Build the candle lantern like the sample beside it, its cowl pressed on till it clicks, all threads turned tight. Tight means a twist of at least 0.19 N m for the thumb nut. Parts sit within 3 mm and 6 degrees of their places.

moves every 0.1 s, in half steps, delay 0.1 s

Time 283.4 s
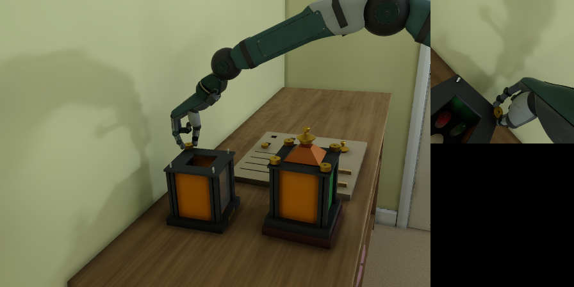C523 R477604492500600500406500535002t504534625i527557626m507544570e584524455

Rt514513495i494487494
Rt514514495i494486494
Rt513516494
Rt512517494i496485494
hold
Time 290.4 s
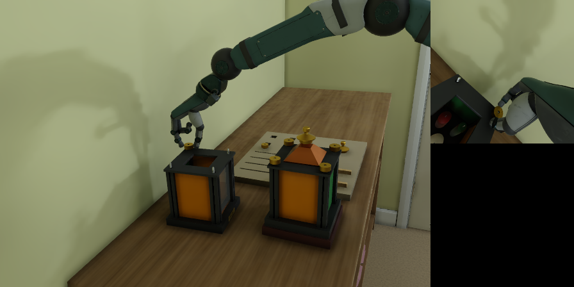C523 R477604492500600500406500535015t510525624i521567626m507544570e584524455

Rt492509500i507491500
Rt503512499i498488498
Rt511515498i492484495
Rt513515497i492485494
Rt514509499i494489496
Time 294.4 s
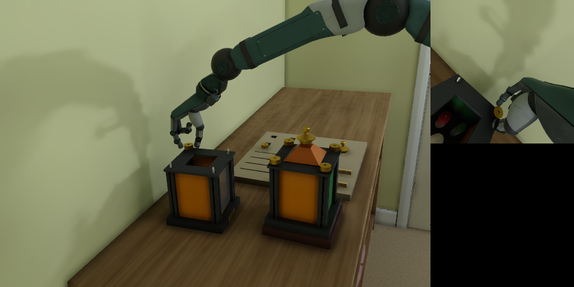C523 R477604492500600500406500535012t503527624i527564626m507544570e584524455

Rt505513499i497488497
Rt512516498i491484495
Rt514510499
hold
Rt514509498i495489496
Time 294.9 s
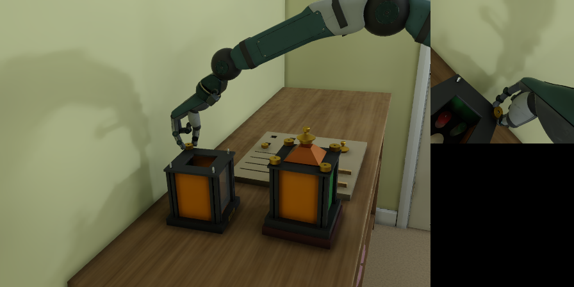C523 R477604492500600500406500535000t503535625i527557625m507544570e584524455

Rt513511497i494488495
Rt513512496i493488494
Rt513513495
Rt514515495i495486494
Rt512516494i496485494
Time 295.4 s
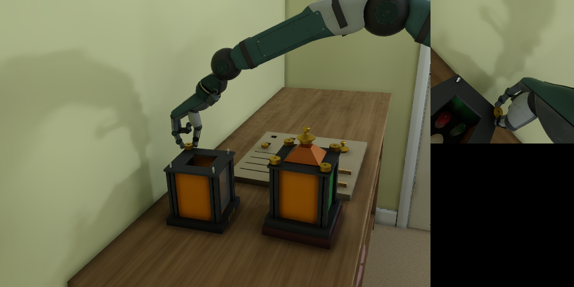C523 R477604492500600500406500535006t508531625i521560626m507544570e584524455

Rt511517494
Rt505499499i497501500
Rt503497499i499504500
Rt501496500i499505500
Rt498497500i501504500
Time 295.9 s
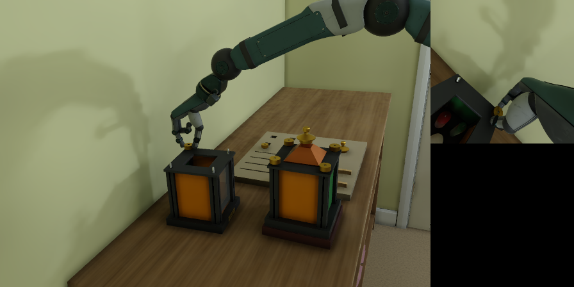C523 R477604492500600500406500535012t516527624i515565626m507544570e584524455

Rt491499500i507501500
Rt486503500i513496500
Rt485507500i515493500
Rt491509500i509492500
Rt501511499i500489498
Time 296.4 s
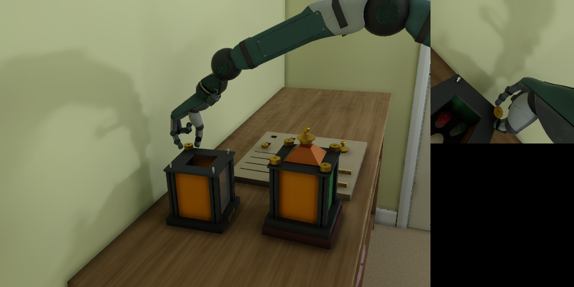C523 R477604492500600500406500535009t501529624i530563626m507544570e584524455

Rt510515499i493485496
Rt513515497i491484494
Rt514509499i493488496
Rt514509498
Rt514510498i494488495
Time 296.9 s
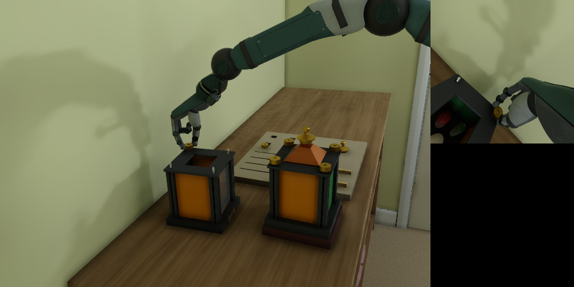C523 R477604492500600500406500535001t503535624i527557626m507544570e584524455

Rt514512497i494487494
Rt514513496i493487494
Rt514514495i493486494
Rt514515494
hold
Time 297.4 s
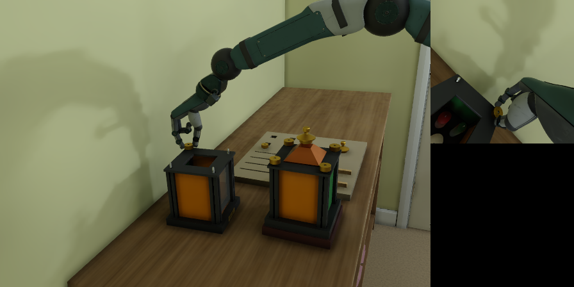C523 R477604492500600500406500535008t509530625i520561626m507544570e584524455

Rt510518494i499483494
Rt504499500i497502500
Rt503496500i498505500
Rt501496500
Rt495498499i505502499
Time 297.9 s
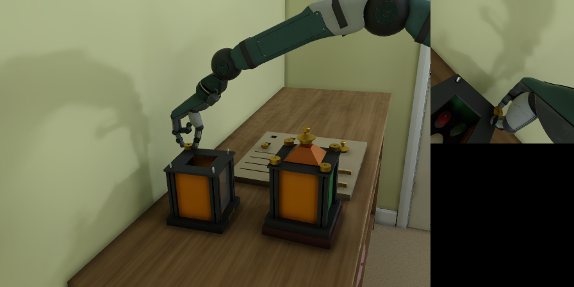C523 R477604492500600500406500535013t516526625i515566626m507544570e584524455

Rt488502500i511498500
Rt485506500i515494500
Rt488508500i512492500
Rt497510500i504491499
Rt506513499i495487497
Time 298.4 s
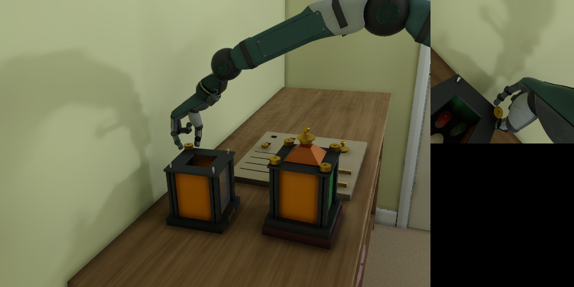C523 R477604492500600500406500535006t500531624i531560626m507544570e584524455

Rt512516498i491484495
Rt514510499i493488496
Ri494489495
Rt514510498i494489495
Rt514512496i494488494
